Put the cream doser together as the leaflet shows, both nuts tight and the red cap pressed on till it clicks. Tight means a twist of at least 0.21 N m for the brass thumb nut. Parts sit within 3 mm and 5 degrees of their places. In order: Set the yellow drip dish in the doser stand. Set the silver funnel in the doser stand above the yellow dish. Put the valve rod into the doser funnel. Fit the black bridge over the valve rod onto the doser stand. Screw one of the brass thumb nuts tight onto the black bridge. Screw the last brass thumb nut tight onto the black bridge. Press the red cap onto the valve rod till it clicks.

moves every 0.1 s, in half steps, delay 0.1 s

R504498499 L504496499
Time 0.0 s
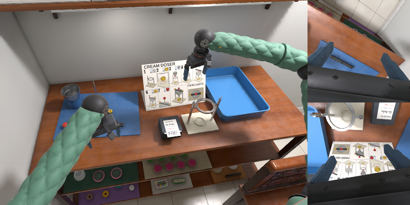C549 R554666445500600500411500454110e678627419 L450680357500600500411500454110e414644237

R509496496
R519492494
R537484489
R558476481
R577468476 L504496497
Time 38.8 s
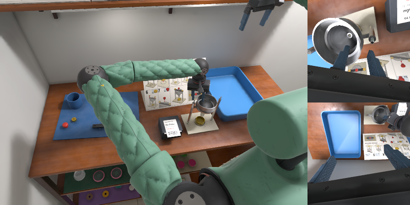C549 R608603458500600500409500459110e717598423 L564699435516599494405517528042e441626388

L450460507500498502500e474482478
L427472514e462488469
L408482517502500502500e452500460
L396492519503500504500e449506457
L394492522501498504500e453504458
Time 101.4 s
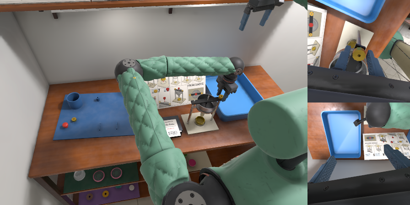C549 R608603459500600500409500459110e717598423 L595694436500600500536499407038e473630405

L499496496500432500500e509494502
L499496496500400500500
L499496496500392500500
L497496496500390500500
L498496498500390502500e509494502
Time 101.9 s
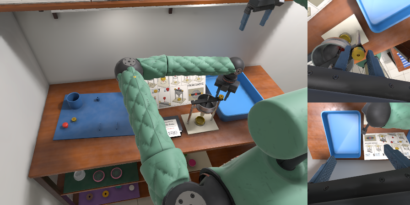C549 R608603458500600500409500459110e717598423 L596694435500600500585499447038e473628405

L500496498500390502500
L502496498502388500500e509492502
L499496496502390500500
L497496496500388500500e509496502
L497498496500392500500
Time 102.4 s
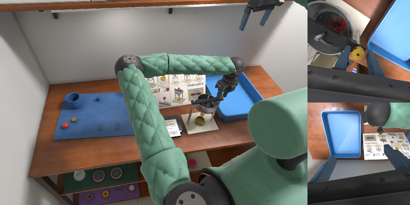C549 R608603458500600500409500459110e717598423 L596694435500600501588500548038e474625405

L500496498500388500500e509494502
L500496498500388500500
L499496496500388500500e511488502
L499498496500390500500
L499496496500388500500
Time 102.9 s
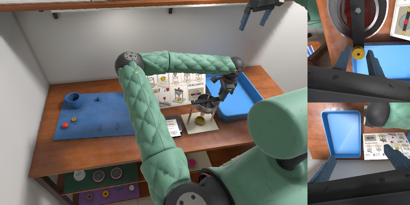C549 R608603459500600500409500459110e717598423 L595694435500600500493500600038e474621404

L497496496500390500500e506492501
L498496498500392500500
L500496498502390500500
L499498496500388500500e511490502
L499498496500392500500
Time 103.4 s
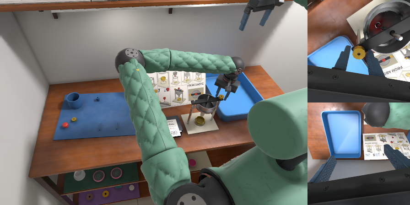C549 R608603458500600500409500459110e717598423 L595694435500600500410500544038e475617404

L500496498500392500500e508486501
L499498496500390500500
L499496496502390500500
L499496496502390500500e510484500
L500496498500388500500
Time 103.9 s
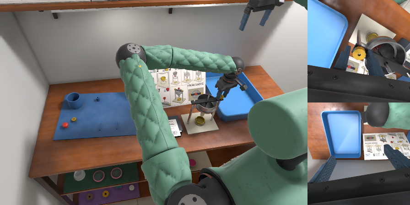C549 R608603458500600500409500459110e717598423 L595694435500600500411500455038e476611403

L499498496500390500500e512482500
L499498496500390500500
L499496496500414500500
L500496498502458500500
hold
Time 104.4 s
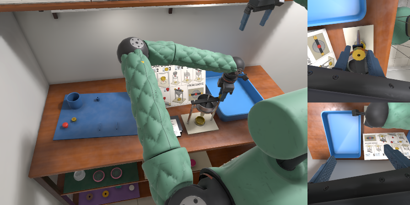C549 R608603458500600500409500459110e717598423 L596694435500600499490499400038e479604402

hold
L497498496500500500463
hold
hold
hold
L500496498
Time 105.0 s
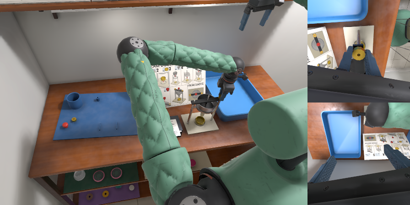C549 R608603458500600500409500459110e717598423 L595694435500600500492500400028e478604402

hold
L500496498500526500500e505512505
L500496498500570500500
L500496498500600500500e498536509
L500496498500610498500
L500496498500612498500e499536508
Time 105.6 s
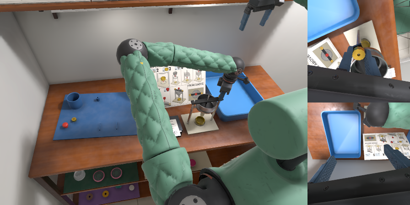C549 R608603458500600500409500459110e717598423 L595694435500600500451500413027e478607403

L500496498500612500500
L500496498500614500500
L500496498500612500500e503532507
L500496500500612500500
L500496500500612500500
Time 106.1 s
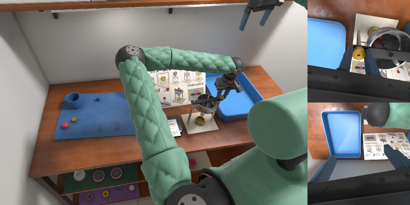C549 R608603458500600500409500459110e717598423 L595694435500600500400500499027e476613404

L500496500500610500500e503526506
L500496500500610500500
L500496500500612500500
L500496498500614498500e501524504
L502496498500614498500
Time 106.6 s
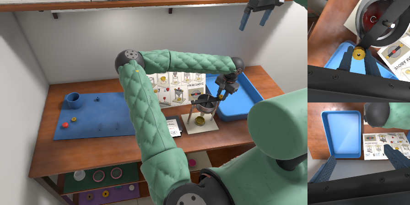C549 R608603458500600500409500459110e717598423 L595694435499600500448500585027e475619404

L502496498502612498500
L502496498500610498500e501526504
L500496498500612500500
L502498498500612500500e503520504
L502498498500612500500
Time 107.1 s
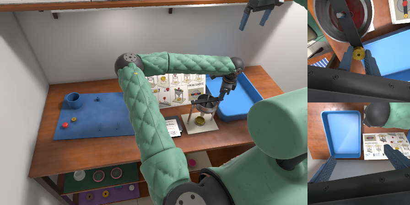C549 R608603458500600500409500459110e717598423 L595694435500600500548500588027e474623405

L502498498500614500500e503522504
L500498498500614498500
L500498498500612498500e505520503
L500498498500612500500
L502498498500612500500
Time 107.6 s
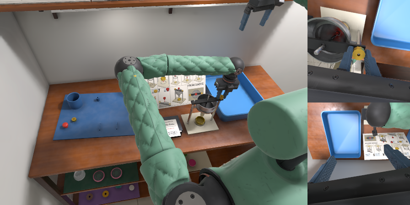C549 R608603458500600500409500459110e717598423 L595694435500600500600500503027e474626405

L502498498500612500500e505516503
L500498498500612500500
L500498498500610498500
L500498498500586498500e502512502
L500498498500544500500
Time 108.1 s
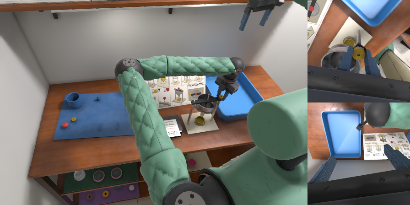C549 R608603458500600500409500459110e717598423 L595694435500600500553500416027e473630405

hold
hold
L500498498502500500511
hold
hold
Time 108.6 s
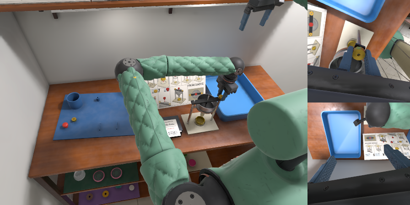C549 R608603458500600500409500459110e717598423 L595694435500600500536500407027e474629405

hold
L499496496500492500500
L499496496500454500500
L499496496500414500500
L498496498500396500500e502502502
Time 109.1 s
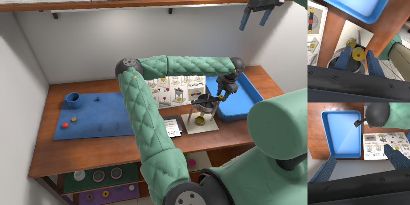C549 R608603458500600500409500459110e717598423 L596694435500600500549500413038e474629405

L498496498500392500500
L499496496502392500500e504494501
L499498496502392500500
L500496498500392500500
L499496496500392500500e507500503
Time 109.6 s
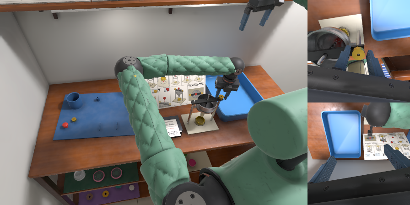C549 R608603458500600500409500459110e717598423 L595694435500600500600500494038e474627405

L499498496500392500500e509492502
L499496496500390500500
L499496496500392500500e504496501
L500496498500394500500
L500498498500392500500e509494502
